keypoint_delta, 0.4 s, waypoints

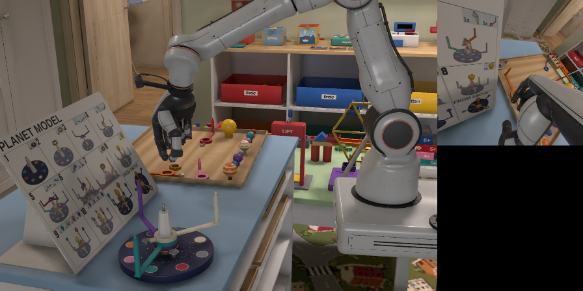R -140 507 1328, 6 96 -27, -37 27 89, 31, tips 22 30 157, 23 103 159, 9 62 106, -14 57 94, -30 55 84. Base. Camera 590, -1 33 94, 100 2 0

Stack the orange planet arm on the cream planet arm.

R491531561511495491511501500t501499501i500500500m500500500r500500500l501499499 B500500500
